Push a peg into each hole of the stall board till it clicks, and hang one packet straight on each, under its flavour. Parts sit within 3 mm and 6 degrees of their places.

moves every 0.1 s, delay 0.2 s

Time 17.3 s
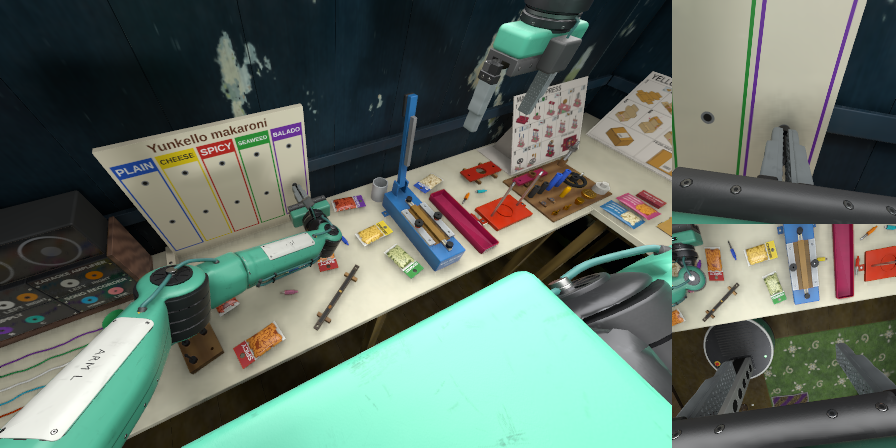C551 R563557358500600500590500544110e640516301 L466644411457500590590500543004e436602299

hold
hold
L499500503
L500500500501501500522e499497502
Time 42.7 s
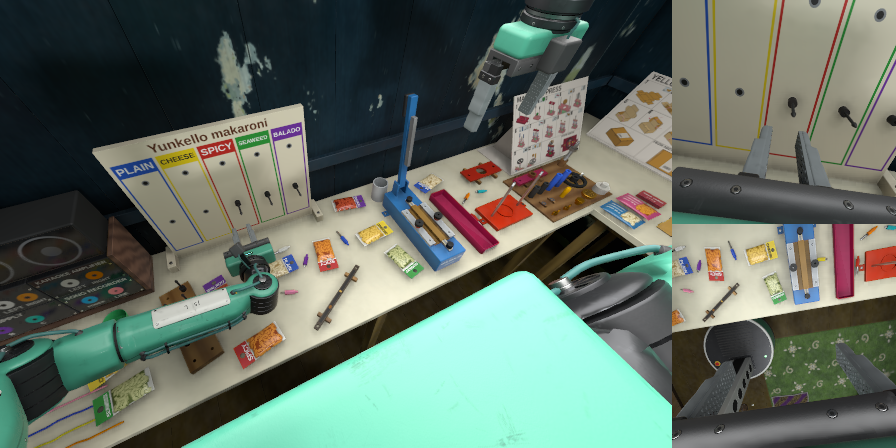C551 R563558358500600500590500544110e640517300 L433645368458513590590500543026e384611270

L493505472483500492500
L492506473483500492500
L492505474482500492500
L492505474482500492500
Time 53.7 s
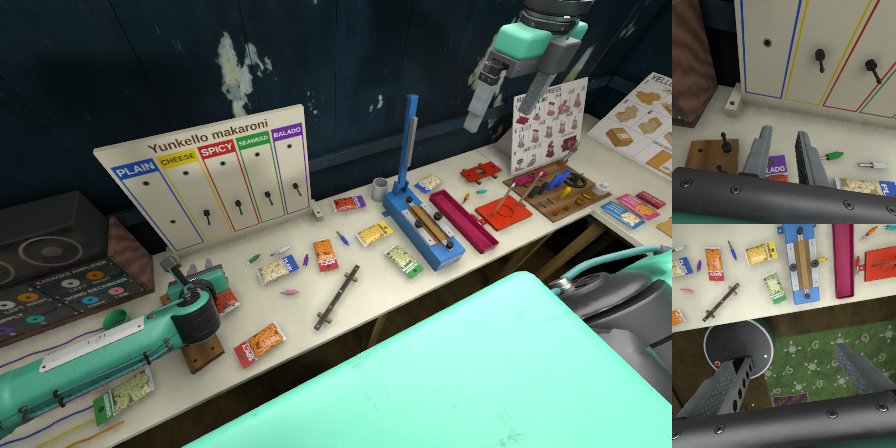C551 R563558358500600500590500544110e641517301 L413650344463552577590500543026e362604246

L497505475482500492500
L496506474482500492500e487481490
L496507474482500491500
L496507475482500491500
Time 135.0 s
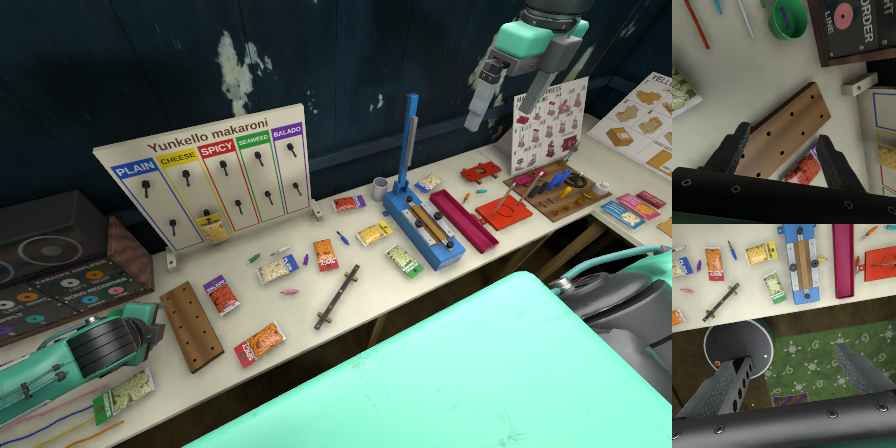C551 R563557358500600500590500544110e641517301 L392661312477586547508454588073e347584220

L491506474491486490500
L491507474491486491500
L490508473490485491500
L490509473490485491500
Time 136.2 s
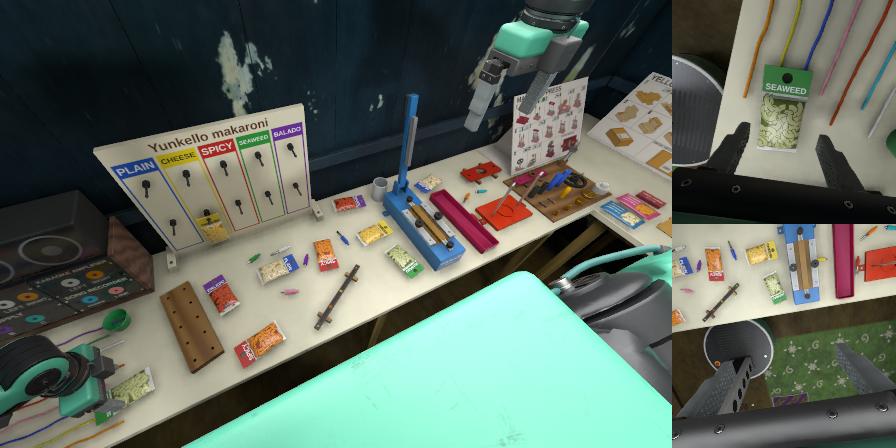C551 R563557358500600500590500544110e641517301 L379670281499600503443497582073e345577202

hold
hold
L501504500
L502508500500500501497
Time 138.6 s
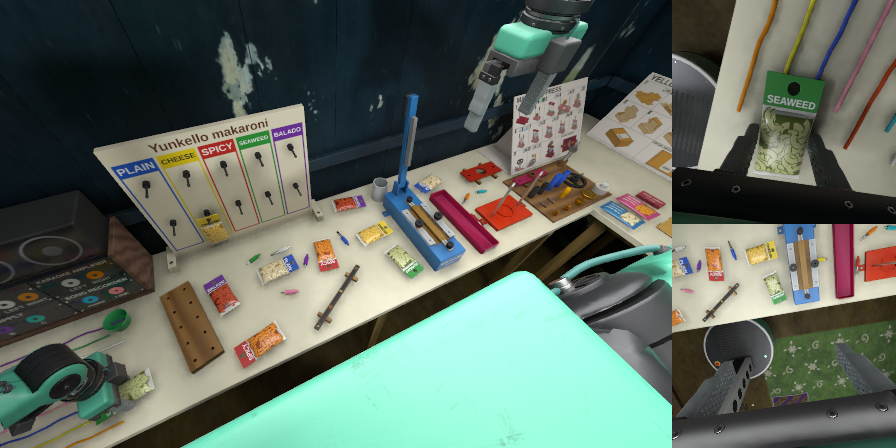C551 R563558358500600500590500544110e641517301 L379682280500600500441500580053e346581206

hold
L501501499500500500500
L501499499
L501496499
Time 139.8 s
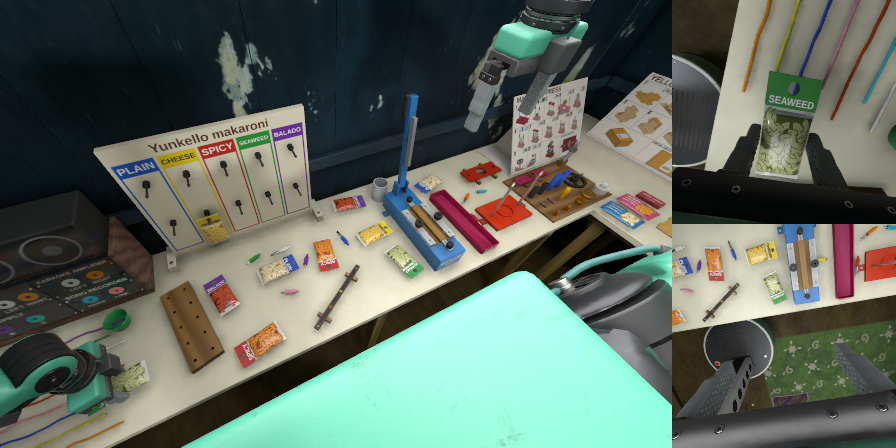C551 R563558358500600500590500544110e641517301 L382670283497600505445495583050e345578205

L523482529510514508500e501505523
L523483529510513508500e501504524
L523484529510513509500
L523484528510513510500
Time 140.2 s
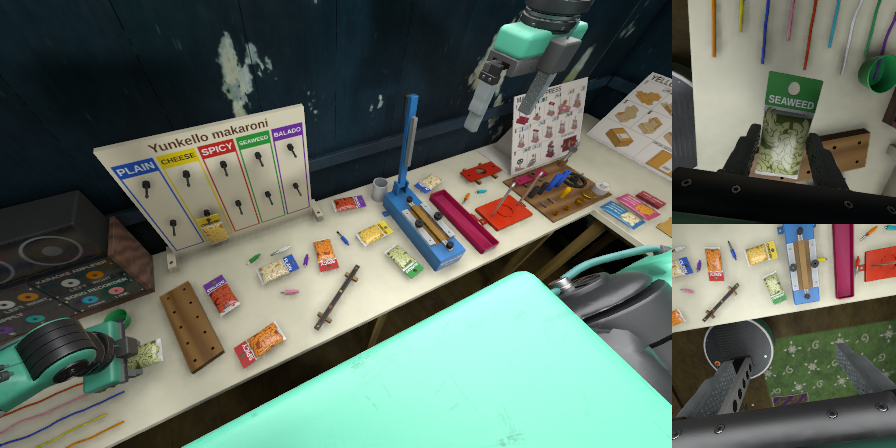C551 R563558358500600500590500544110e641517301 L390662295490598520464478590050e345580212

L523485528509514510500
L523486527509513510500
L524486527509513511500
L524487527509512512500
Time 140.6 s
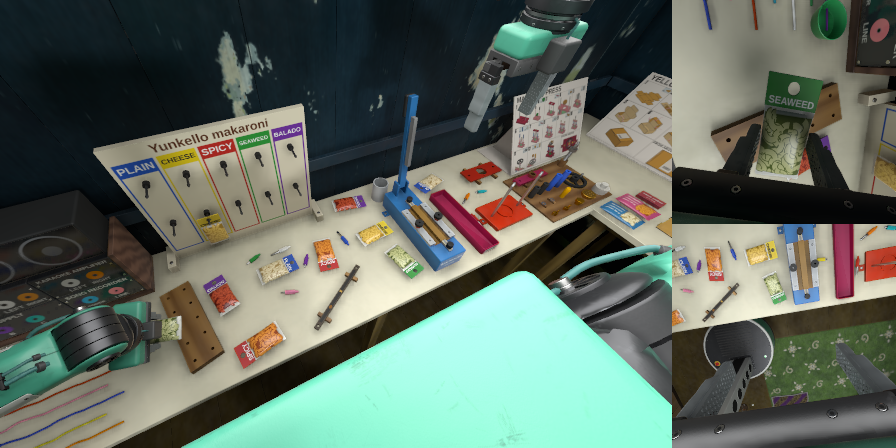C551 R563558358500600500590500544110e641517301 L399655307482592536486462591050e347583223

L523487528508512513500
L523488528508512513500
L524488528508511513500e510502531
L524489527508511513500
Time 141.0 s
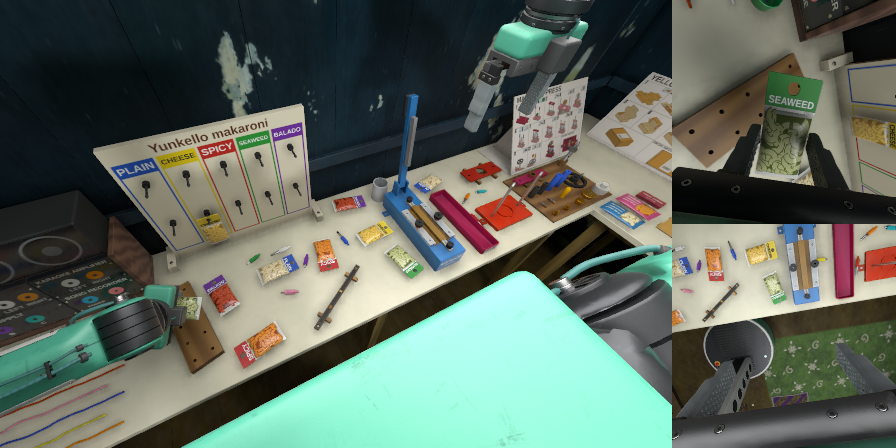C551 R563558358500600500590500544110e641517301 L408649319475583550509450586050e351587236

L523488528507510514500
L523488527507510515500
L523489527507510515500
L523489527507509515500
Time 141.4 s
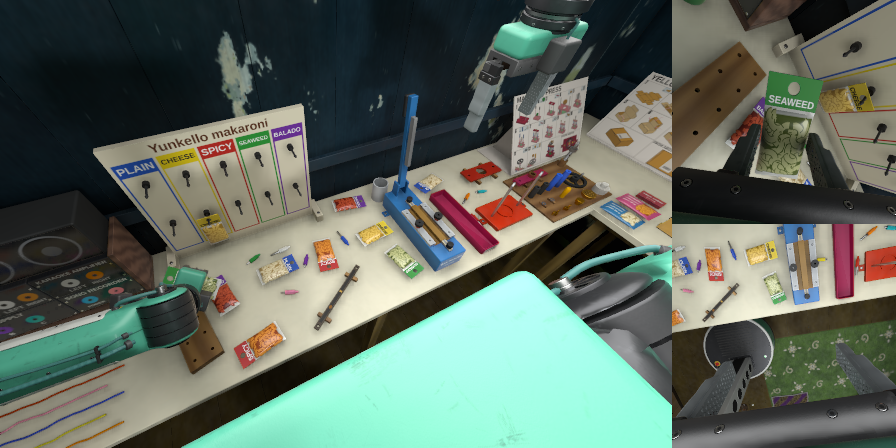C551 R563558358500600500590500544110e640517301 L416645329470573562530446578050e357588251

L523489528507508516500
L524489528507508516500e519495530
L523489528506507516500
L523489529506507516500
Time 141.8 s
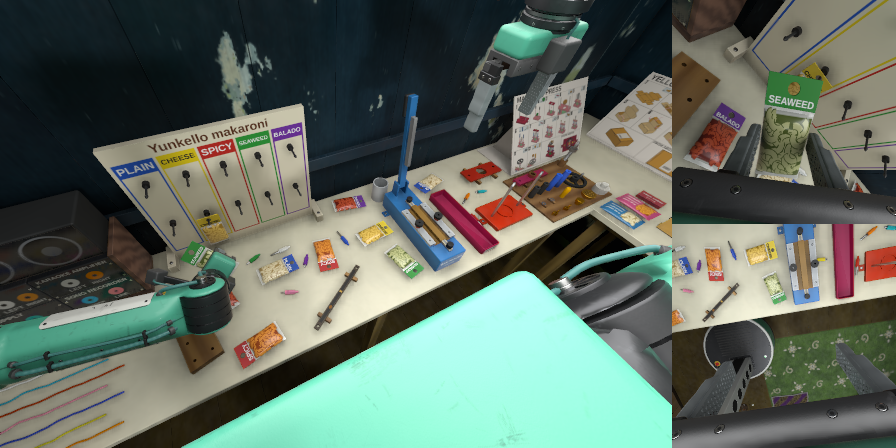C551 R563558358500600500590500544110e640517301 L426639343464557574554448566050e365589265

L523490528506506517500
L522489528506506517500
L522488529506505517500
L522488530506505518500
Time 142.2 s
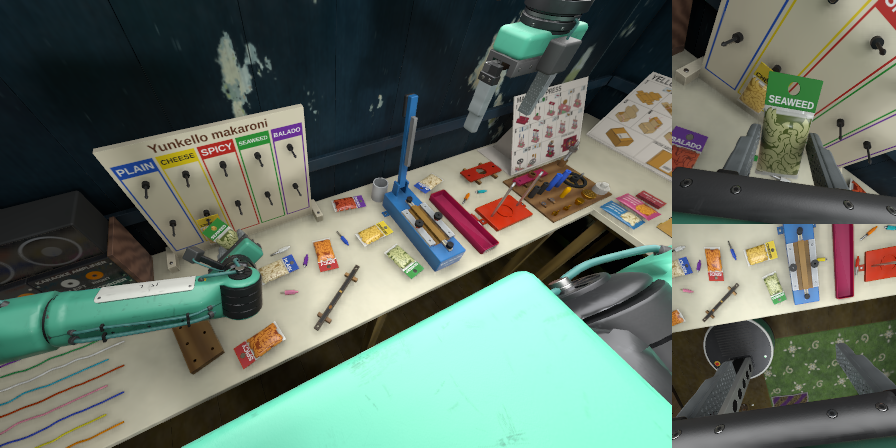C551 R563558358500600500590500544110e640517300 L434635353461543581570457557050e376587278

L522488530506504518500e526489524
L522488529505503518500
L522487530505503518500
L521487531505502517500
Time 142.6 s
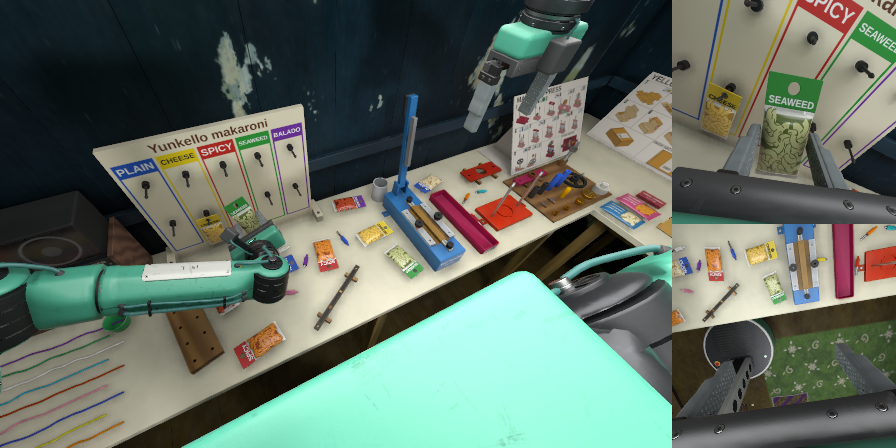C551 R563558358500600500590500544110e640517300 L444630368458523588584474547050e388584290

L517488529505501516500
L513490526504501513500
L509494520502501509500
L504496513501501505500
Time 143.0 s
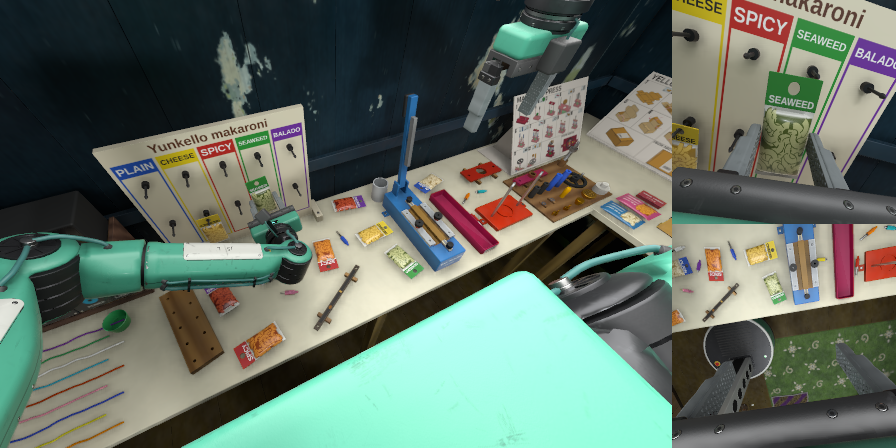C551 R563558358500600500590500544110e640517300 L451625379457507590589491544050e401580298

L502498506
hold
L502500500
hold
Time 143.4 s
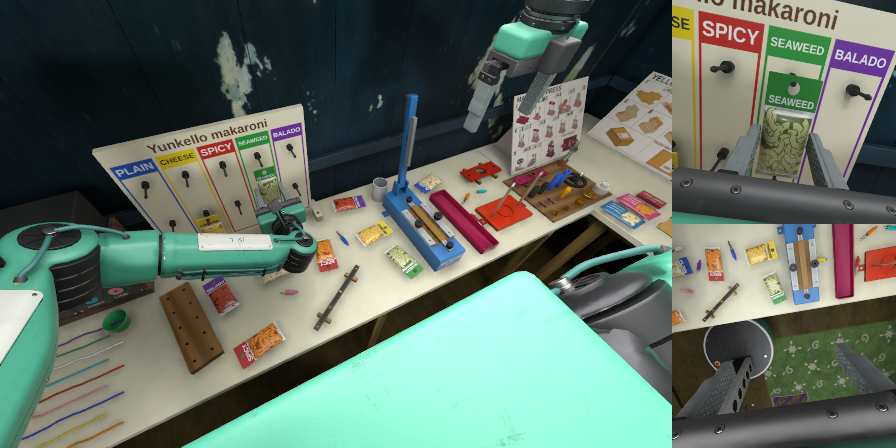C551 R563558358500600500590500544110e640517300 L453622387457500590590500543050e405579301

hold
L500501502
L499501506
L497501509
L496500511e500498501
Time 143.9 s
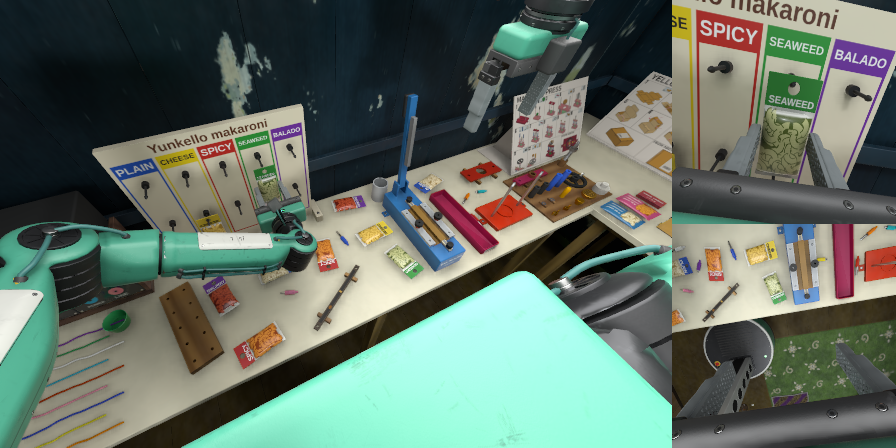C551 R563558358500600500590500544110e640517300 L453622388457500590590500543050e405579301

L496500512
L496500512
L496502511
L497502510
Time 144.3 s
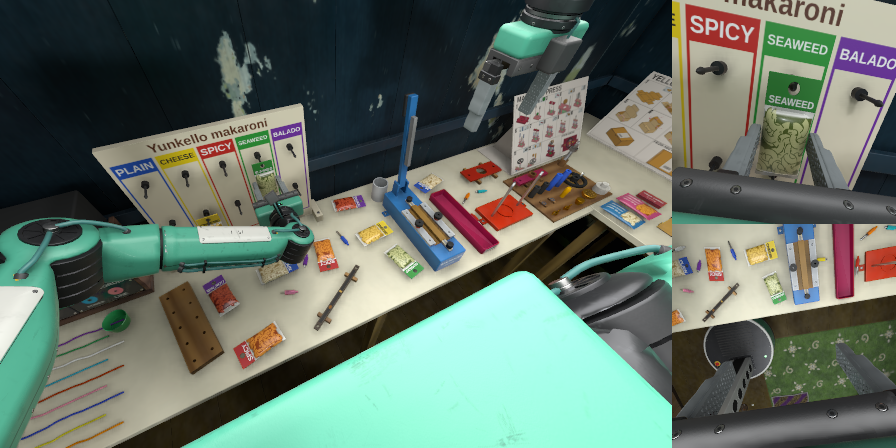C551 R563558358500600500590500544110e640517300 L451622393457500590590500543050e406577301

L498502507
L499502505
hold
hold
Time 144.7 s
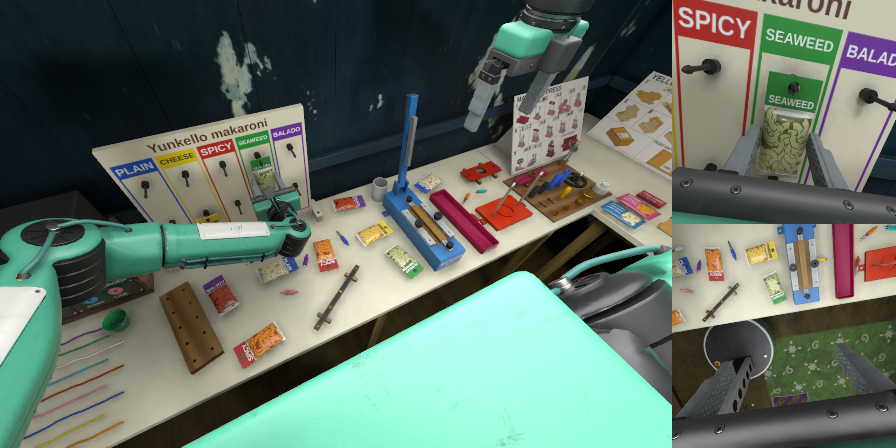C551 R563557358500600500590500544110e640517300 L449623397457500590590500543050e407578301

hold
L501500499500500500522
hold
hold
hold
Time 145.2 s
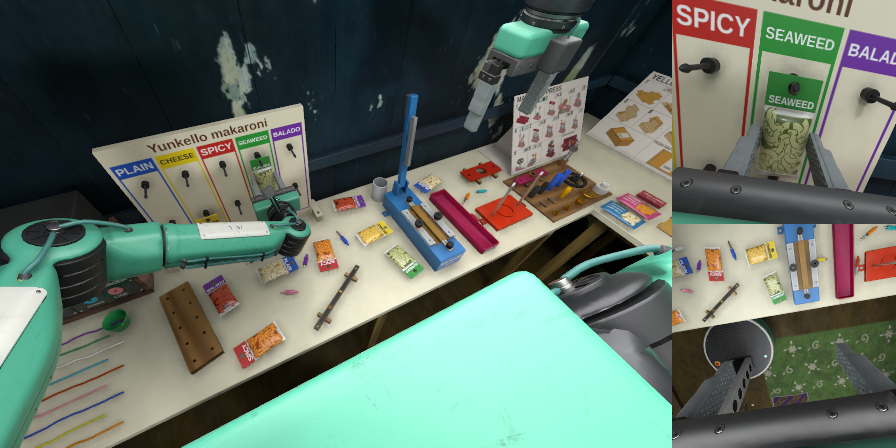C551 R563557358500600500590500544110e640517300 L449623397457500590590500543050e407578301

L503500498
L504500495
L507501487
L510501478500500499500
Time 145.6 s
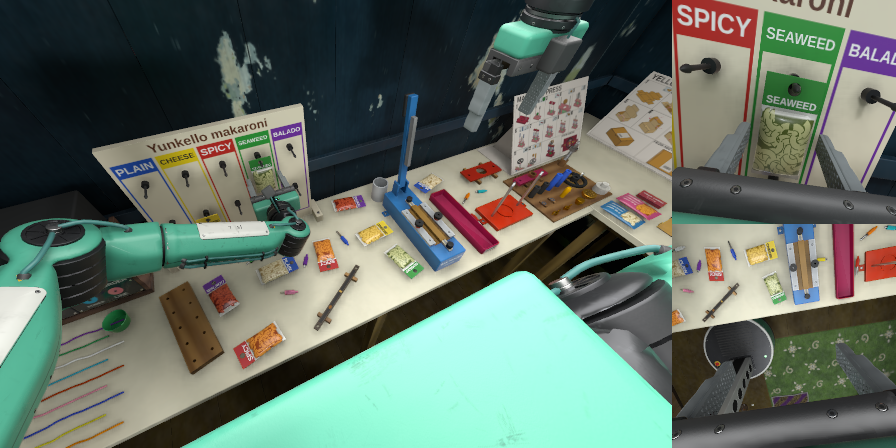C551 R563558358500600500590500544110e640517300 L449623397457500590590500543072e407578301

L512503472499500497500
L512506468498499493500
L509509468497499489500e488509492
L506511470496498485500
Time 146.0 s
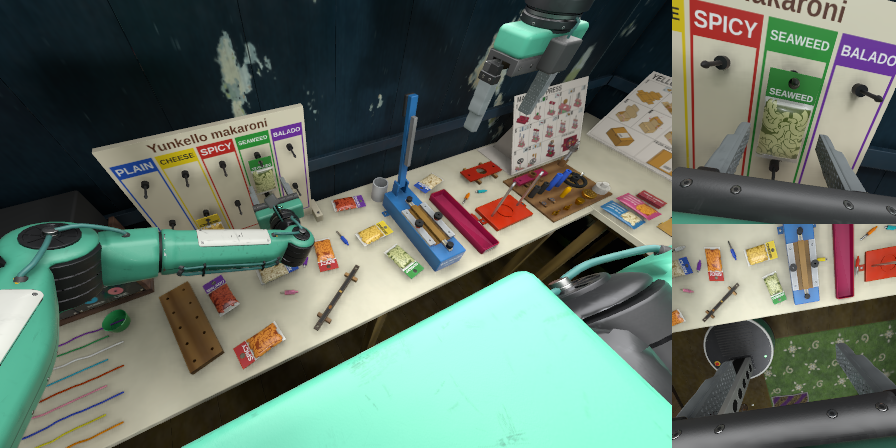C551 R563558358500600500590500544110e640517300 L452623389457502590590498543072e405579300

L503513473495498483500
L502515474495498482500
L501514476495497482500
L501513476495496482500
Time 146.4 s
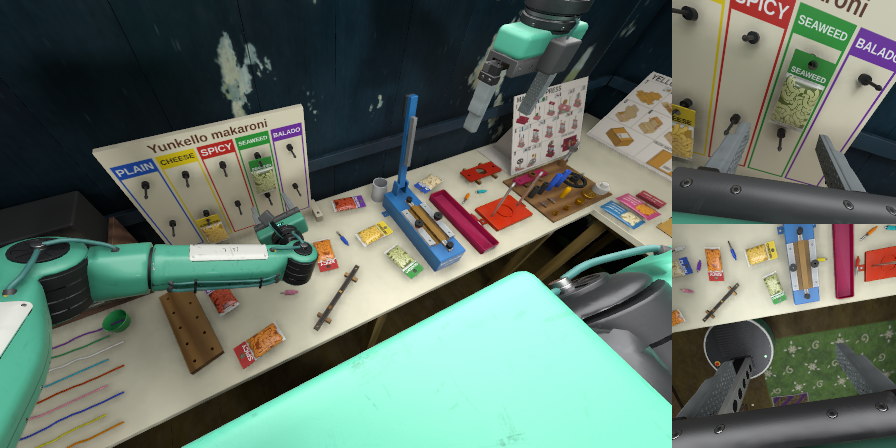C551 R563558358500600500590500544110e640517300 L454627378457513589588485545072e400584297

L501513476494495483500
L501513476494495483500
L500513477494494483500
L500513477494494483500e484513483
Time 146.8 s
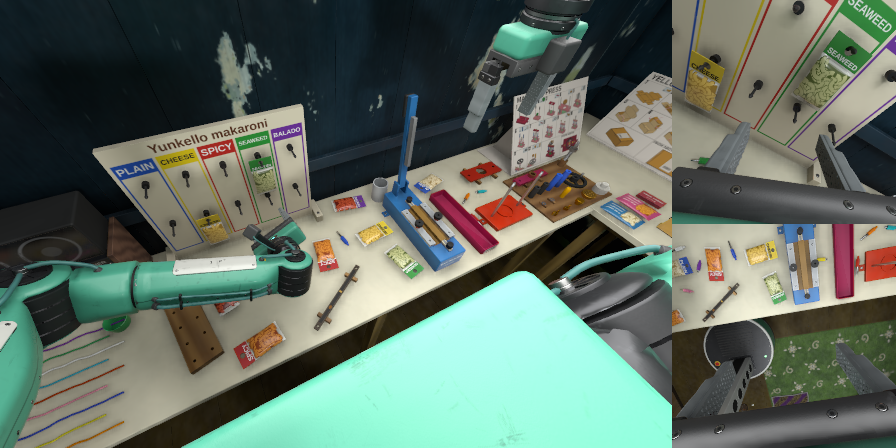C551 R563558358500600500590500544110e640517300 L454634367459533585578464552072e394591291

L500513478494493483500
L500513478494492483500
L500512478494492484500
L500512478493492485500
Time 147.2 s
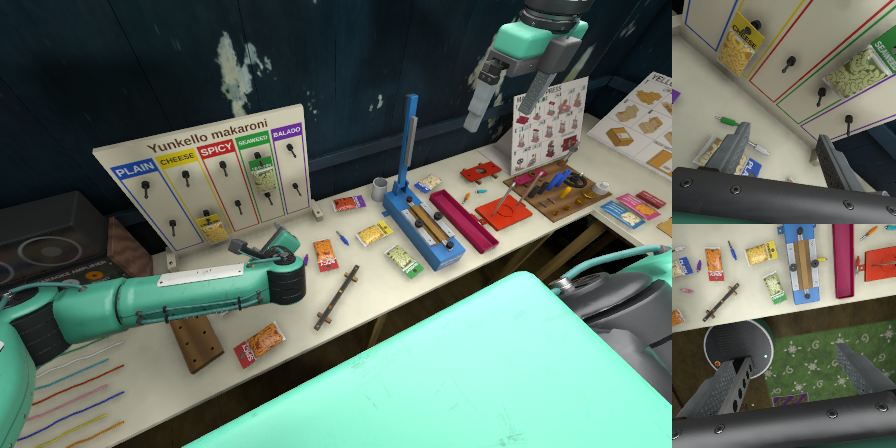C551 R563558358500600500590500544110e640517300 L454638358462549579564453560072e390597285

L500513478493491485500
L500513478493490485500
L500513478493490485500
L500513478493489486500
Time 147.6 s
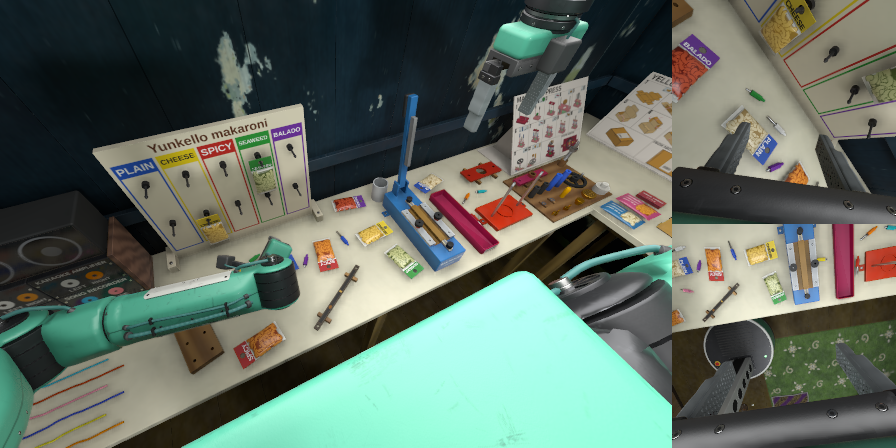C551 R563558358500600500590500544110e640517300 L453644348467566568541446573072e387604278

L500513478492489487500
L500513479492489487500
L499514479492488487500
L500514478492487488500
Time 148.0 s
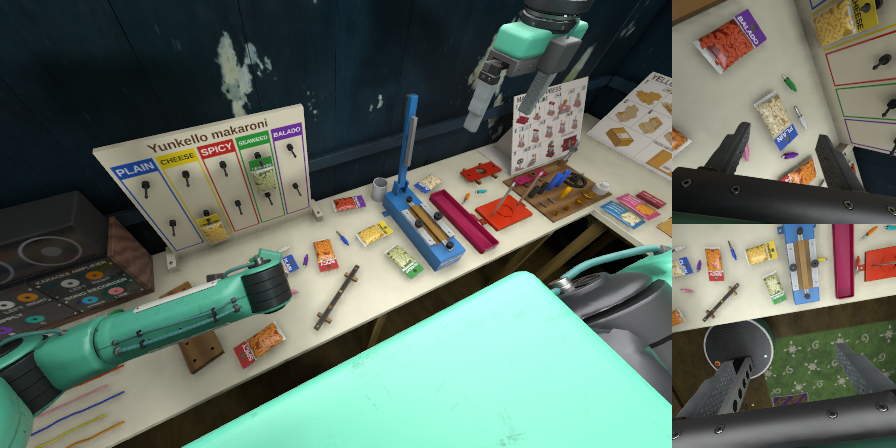C551 R563558358500600500590500544110e640517301 L453649339473579555518448583072e385611271

L500514478491487488500
L500515478491487489500e493510481
L500516478491487490500
L500516478491487490500
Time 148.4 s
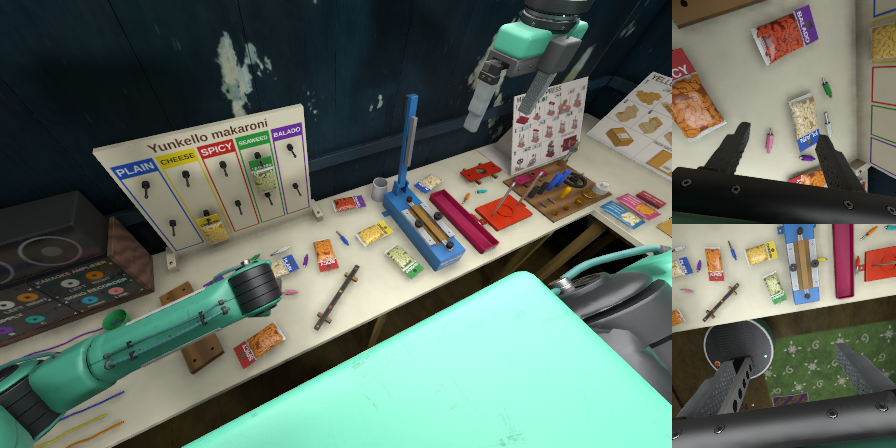C551 R563558358500600500590500544110e640517301 L452655330480589541493457590072e384617264

L500516477490486490500
L500516477490486491500
L500517477489486492500
L500518477489486493500
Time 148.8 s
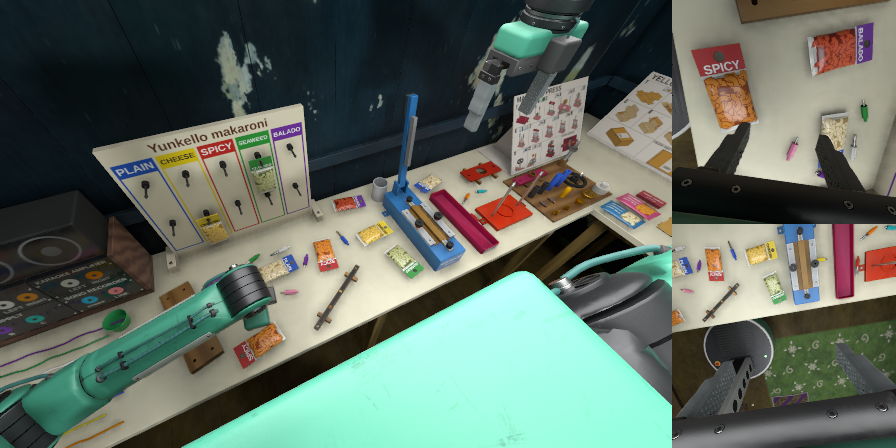C551 R563558358500600500590500544110e640517301 L451660322487595527472470591072e384622256

L501518478490487493500
L501516480491488494500
L501513485493491496500
L501509489495494498500
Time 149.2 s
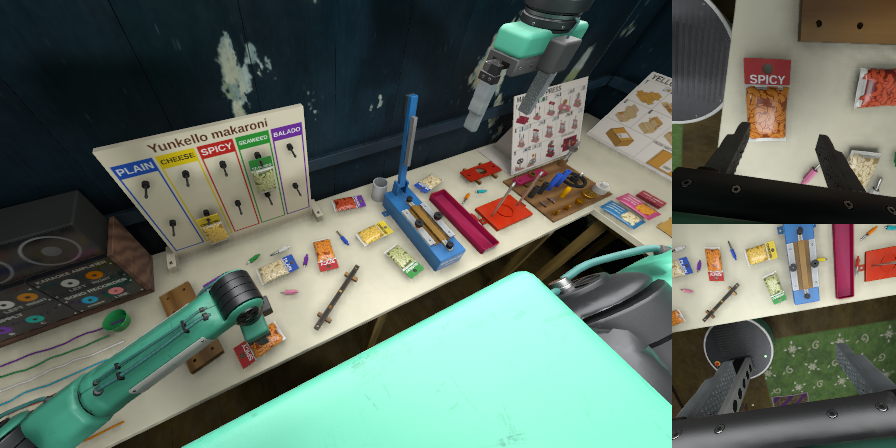C551 R563558358500600500590500544110e640517301 L451668312496600508449491585072e385627248

L501505494497496499500
hold
L502501499
L502501499
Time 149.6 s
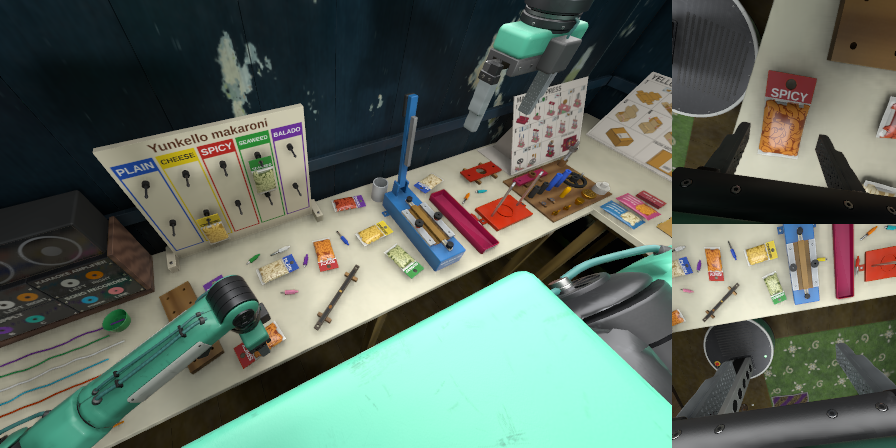C551 R563558358500600500590500544110e640517301 L450672307500600500440500580072e385630245

hold
L501502500
L502506500
L502512500500501500497
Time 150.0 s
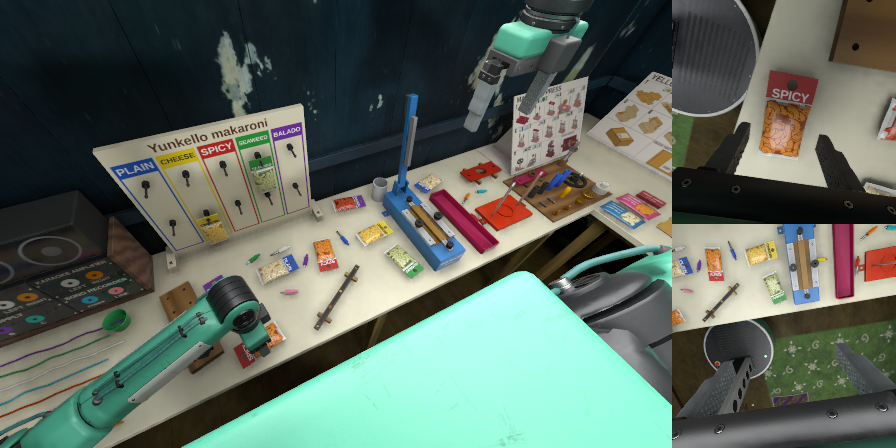C551 R563558358500600500590500544110e640517301 L451672307500600500440500580072e385630244

L503517500
L502519501500500500497
L503519500
L502516500500500500497
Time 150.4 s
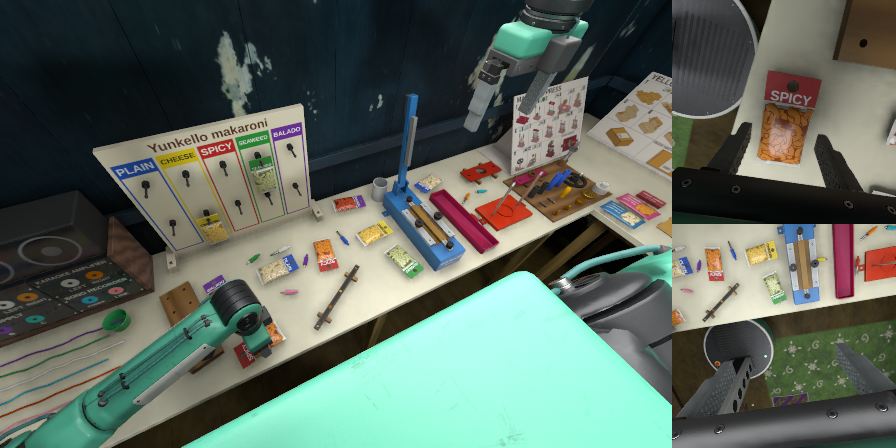C551 R563558358500600500590500544110e640517301 L451678307500600500440500580066e386631244

L502511500
L501506499
hold
hold
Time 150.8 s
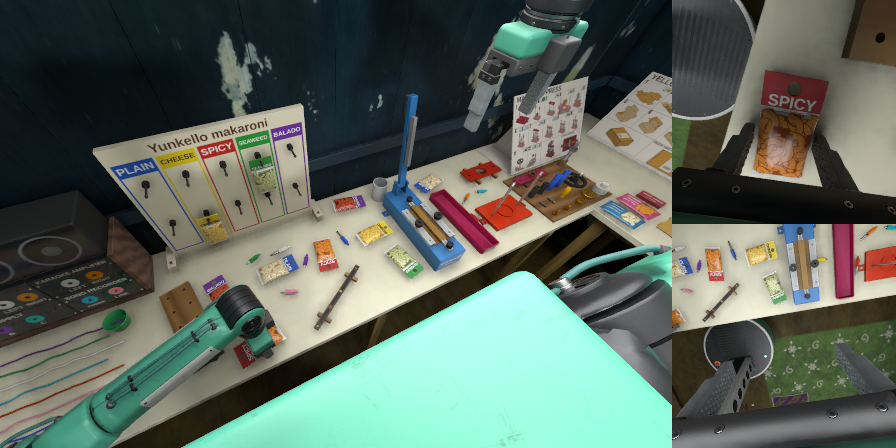C551 R563558358500600500590500544110e640517301 L451683307500600500440500580063e387632242

L501500500500500500497
L501500500500500500496
hold
L502500500500500500497
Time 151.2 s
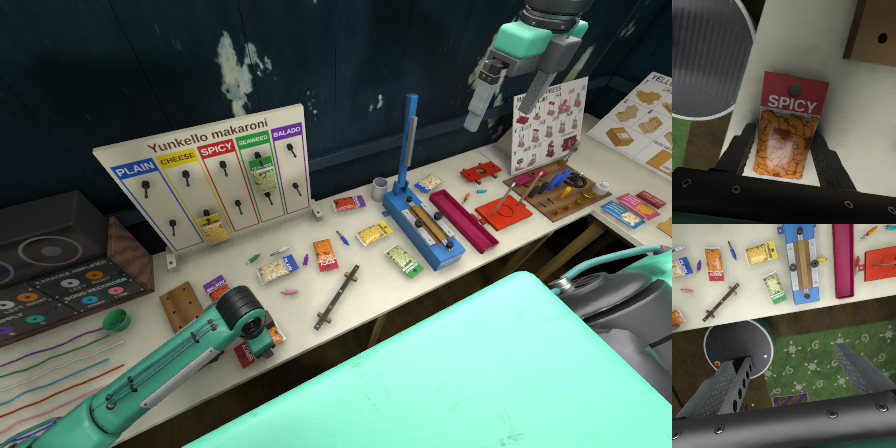C551 R563558358500600500590500544110e640517301 L451684307500600500440500580060e387632242

hold
hold
L501501499500500501497
hold
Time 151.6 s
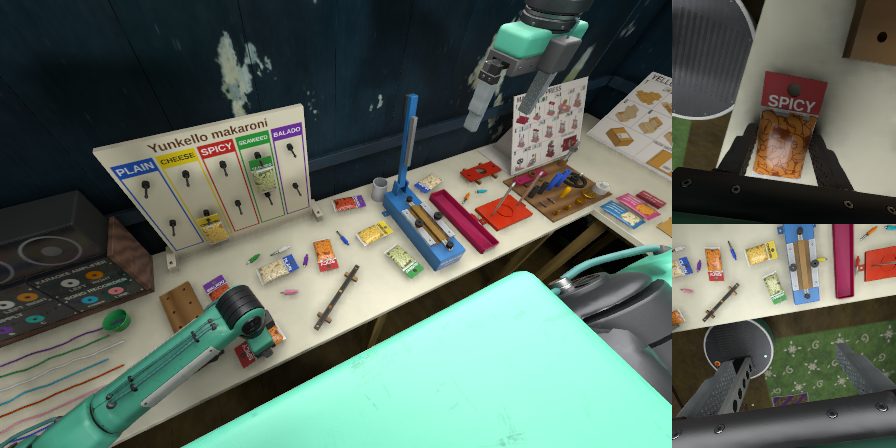C551 R563558358500600500590500544110e640517301 L451683307500600500440500580056e387632242

L501501499500500500500
L501501499500500500497
hold
hold
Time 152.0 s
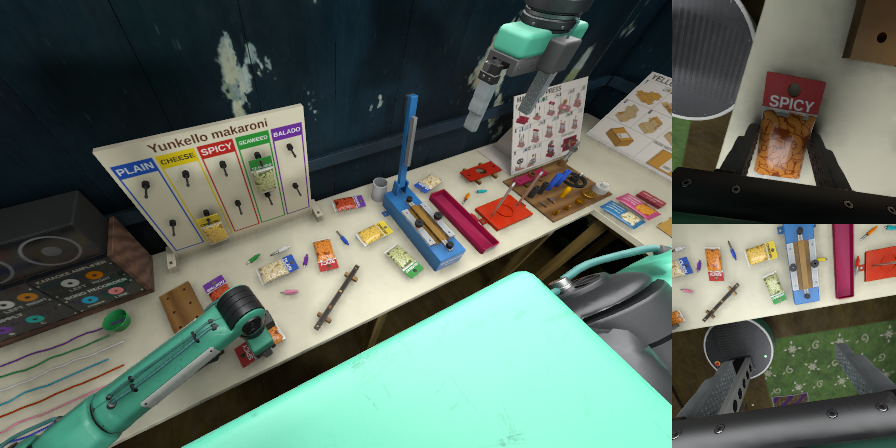C551 R563558358500600500590500544110e640517301 L451683307500600500440500580053e387632242

hold
L501501499500500500497
L501499500500500500509
L501496500500500500497
L502489500
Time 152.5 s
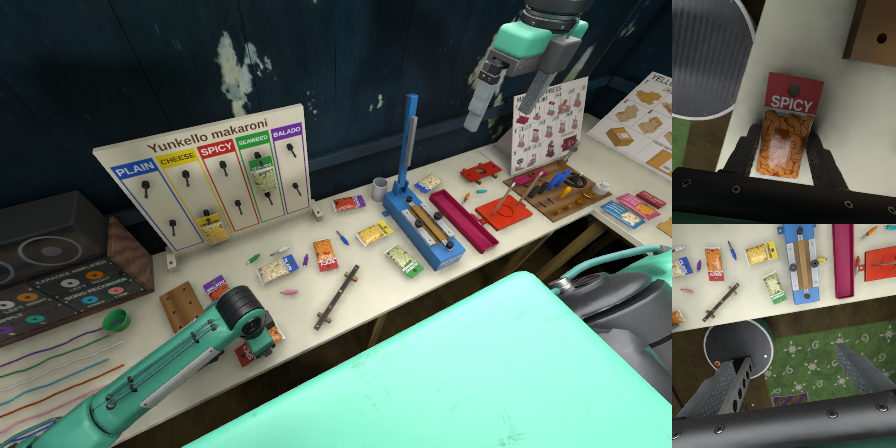C551 R563558358500600500590500544110e640517301 L451683307500600500440500580050e387632242

L501483500
L501478502502502501500
L500475505503504502500
L498475509505507504500
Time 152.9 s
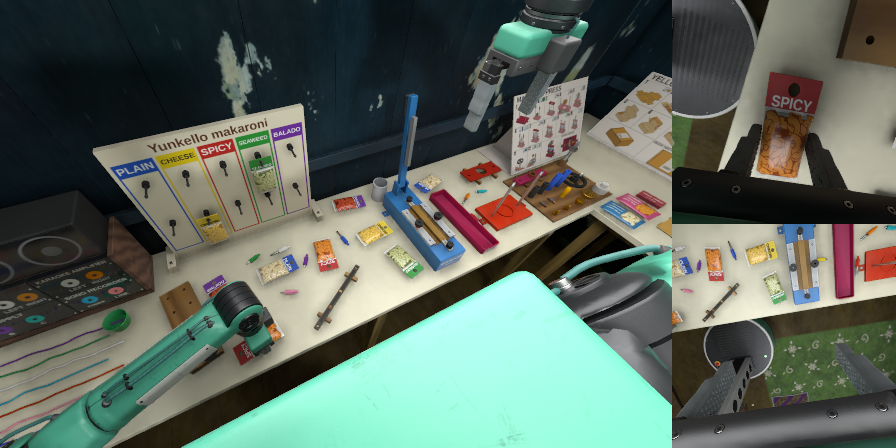C551 R563558358500600500590500544110e640517301 L451679307500600500440500580048e387631243

L497477514508510505500
L497479517510513506500
L497481518510514507500
L497482519510514508500
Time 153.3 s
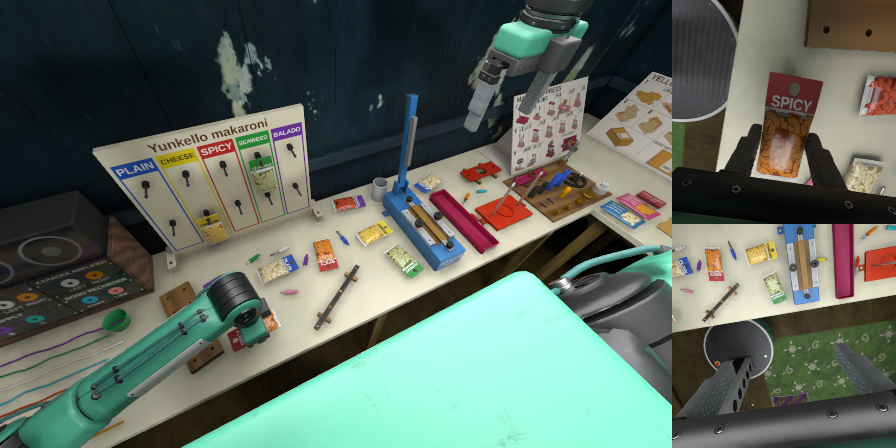C551 R563558358500600500590500544110e640517301 L450668312495599510451489586048e384628248

L497483519510513509500
L497483518510513509500
L497484518509513510500
L497485518509513510500
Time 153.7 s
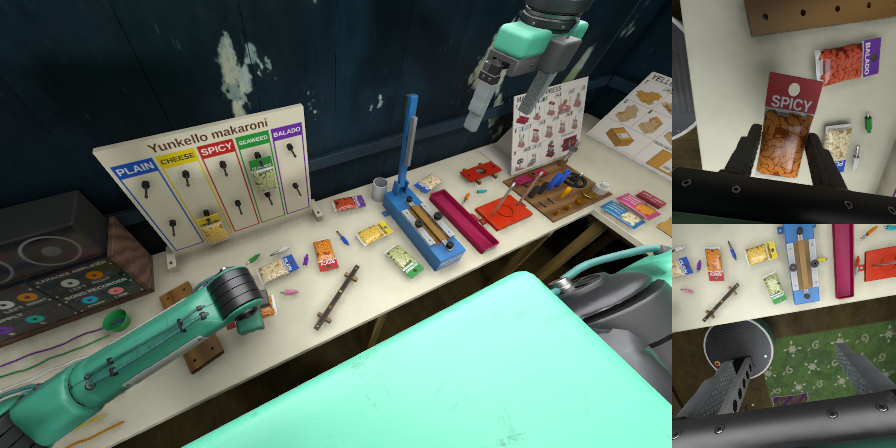C551 R563558358500600500590500544110e640517301 L448660320487596526471471591048e382622254

L497485518509513511500
L497486517509513511500
L498487517508513512500
L498487517508512512500
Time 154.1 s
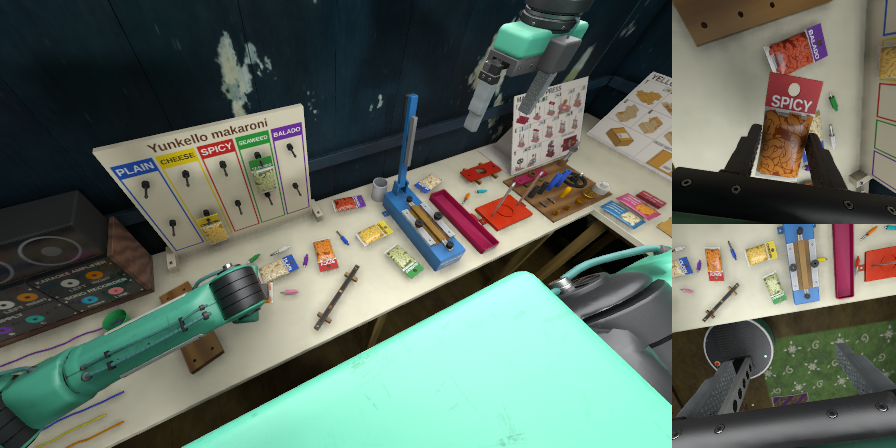C551 R563558358500600500590500544110e640517301 L446654327480590539491458590048e380616259

L498487518508511513500
L497488517508511513500
L497488517507511514500
L497488517507510514500
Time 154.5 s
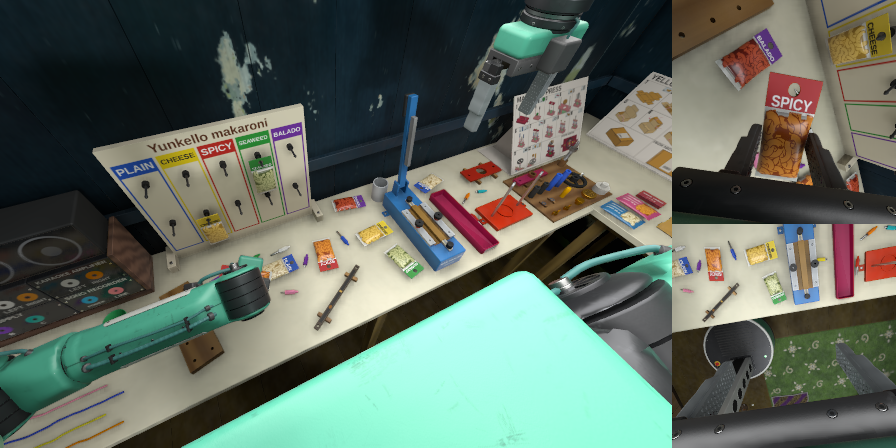C551 R563558358500600500590500544110e640517301 L445648335473580554515448584048e379610265

L498488518507510514500
L498489518507510515500
L497489518507509516500
L497489517507508516500
